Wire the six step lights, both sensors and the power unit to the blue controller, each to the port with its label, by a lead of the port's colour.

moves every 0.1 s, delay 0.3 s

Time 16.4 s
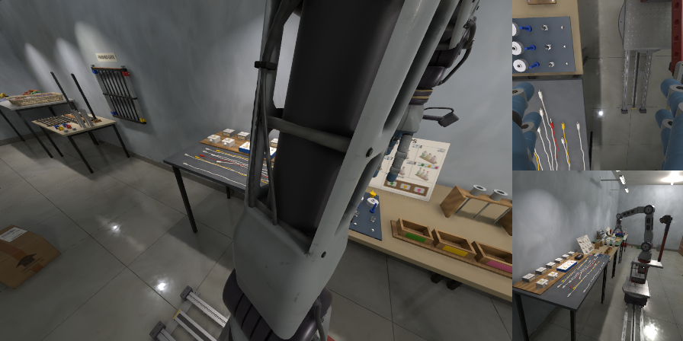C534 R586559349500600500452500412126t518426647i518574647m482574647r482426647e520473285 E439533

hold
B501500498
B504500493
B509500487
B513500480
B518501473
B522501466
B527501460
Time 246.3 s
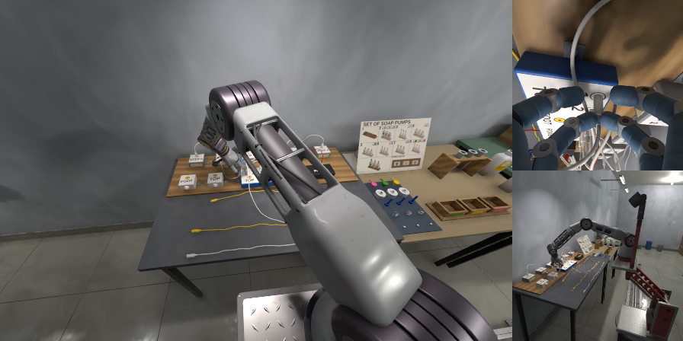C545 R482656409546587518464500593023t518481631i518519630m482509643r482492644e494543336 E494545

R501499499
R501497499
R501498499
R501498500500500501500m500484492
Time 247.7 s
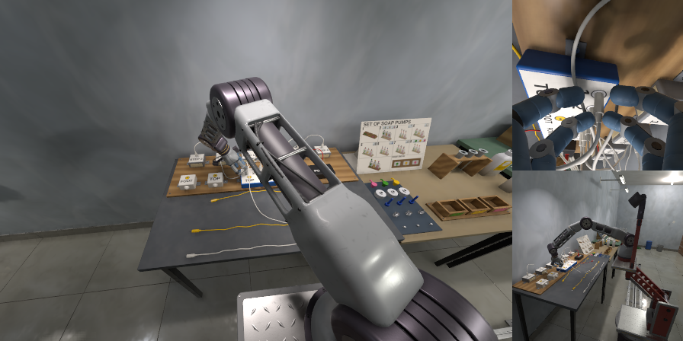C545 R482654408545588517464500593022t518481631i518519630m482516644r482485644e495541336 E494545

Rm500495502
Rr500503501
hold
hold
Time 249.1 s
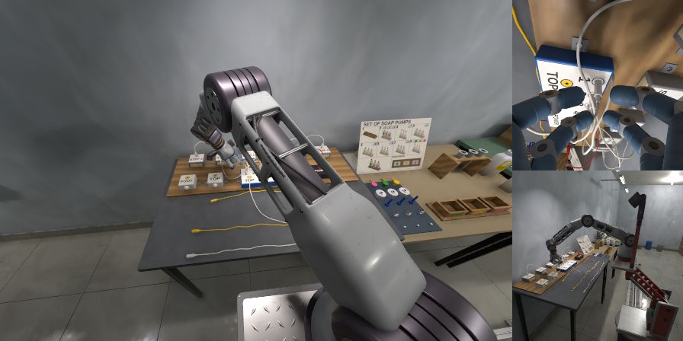C545 R477640406545587517464500593022t518481631i518519630m482513646r482487646e493532331 E494545

R518483489493486494500
R521489489492485494500
R522494488491485493500
R522494487491485493500
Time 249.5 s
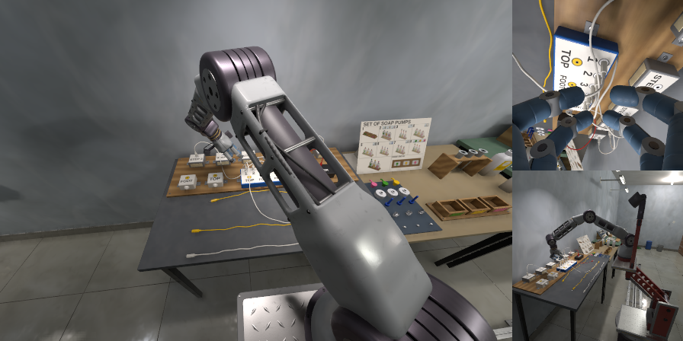C545 R480630403548586517454508588022t518481631i518519630m482513646r482487646e496523327 E494545

R521494487491485494500
R521495487491485494500
R521497487490485494500
R521498487490486494500
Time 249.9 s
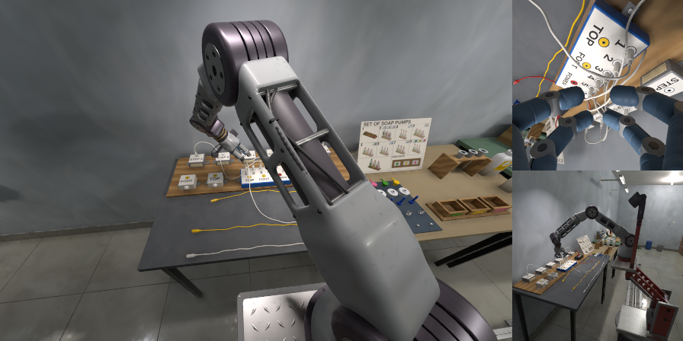C545 R489627398552583518436524573022t518481631i518519630m482513646r482487646e499516324 E494545

R520500487490486494500
R519501487490486494500
R518502487490486494500
R518503487489486494500
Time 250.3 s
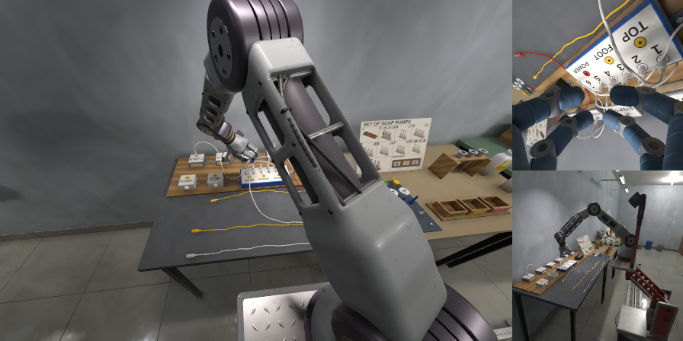C545 R499626392555581518425539553022t518481631i518519630m482513646r482487646e503511322 E494545

R518504487489486494500
R518504487489486494500
R517505487489486494500
R516505487489486495500
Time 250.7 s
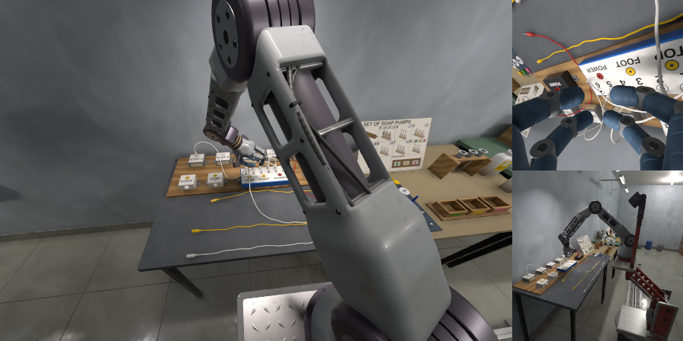C545 R507627387558579518420553529022t518481631i518519630m482513646r482487646e505508321 E494545

R516505487489486495500
R516505487489486495500
R515507487488487495500
R515507486488487495500
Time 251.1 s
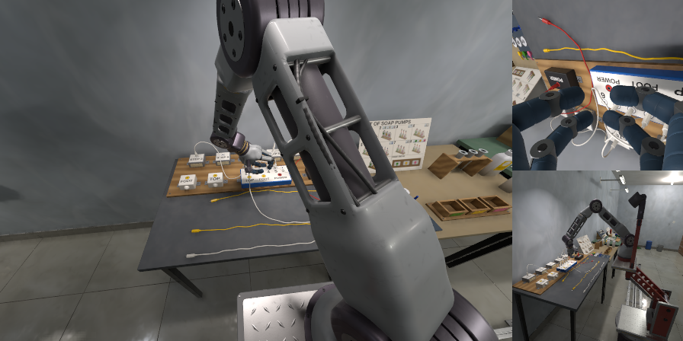C545 R514629381561577518421562502022t518481631i518519630m482513646r482487646e507506320 E494545

R515507486488487495500
R515506486488487496500
R514507487488486496500
R514506486488486496500
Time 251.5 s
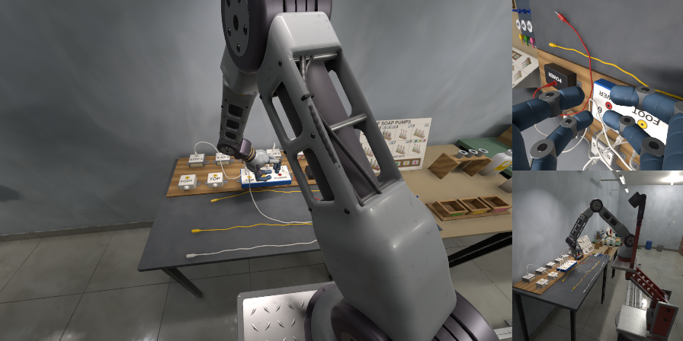C545 R521631375563575518429566475022t518481631i518519630m482513646r482487646e508505320 E494545

R514506486487487496500
R514506486487487496500
R513507486488487496500
R513507485488487496500
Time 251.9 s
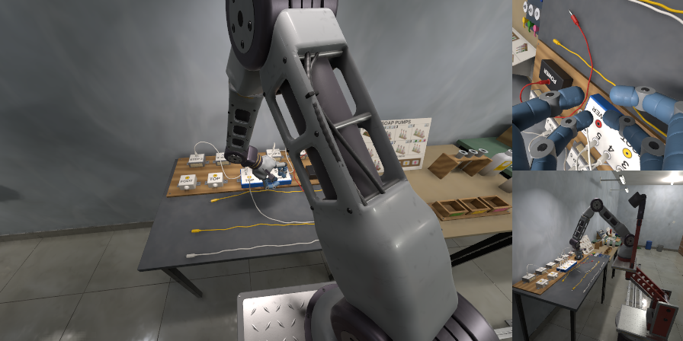C545 R528634369564575517441563449022t518481631i518519630m482513646r482487646e510504320 E494545

R513506485487487496500
R512506484487488497500
R512506484487488497500
R513505484487487497500
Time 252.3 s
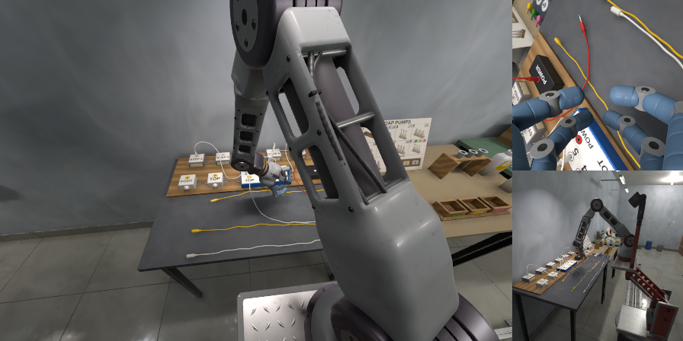C545 R534637363565574516457554428022t518481631i518519630m482513646r482487646e511504320 E494545

R512505484487487497500
R511505483487487497500
R511505483487487498500
R512504482486488498500
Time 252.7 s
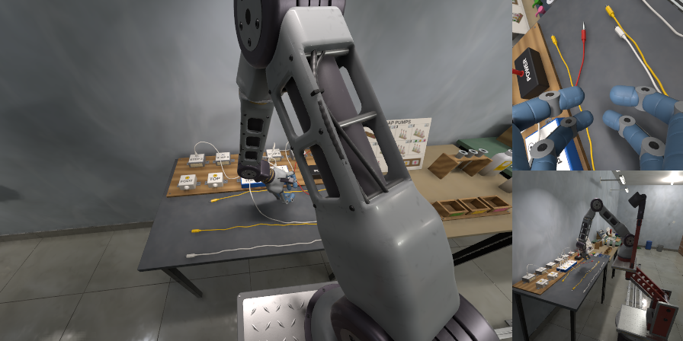C545 R539640356566574515475540412022t518481631i518519630m482513646r482487646e512504321 E494545

R512504482486488498500
R511505482487487498500
R511509482487487498500
R510514483487489498500
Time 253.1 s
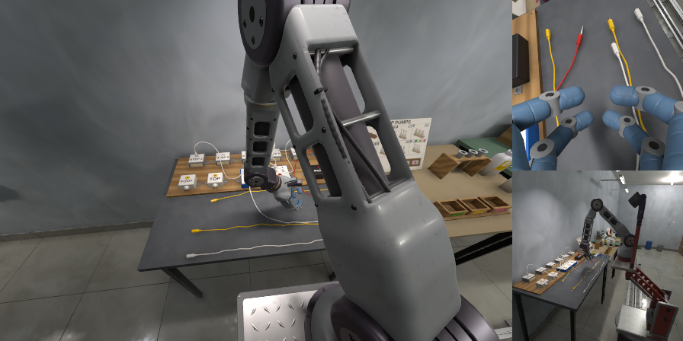C545 R544642348566574512494521402022t518481631i518519630m482513646r482487646e513503321 E494545

R507518488491492499500
R504520493496496499500
R501513498498499500500
hold
